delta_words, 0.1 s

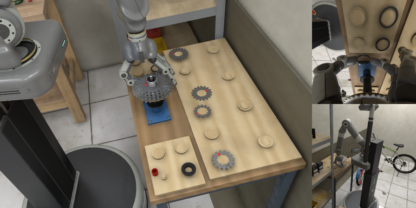R -117 716 788, 1 99 -11, 99 1 17, 33, tips 0 -30 158, 30 102 173, 0 26 160, -30 98 175. Base. Camera 1567, -8 73 68, 99 11 0

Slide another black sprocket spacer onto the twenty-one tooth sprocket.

R up 7 tipaway 2 close 15t500503499i500502499m500496498r500507496 B500500500
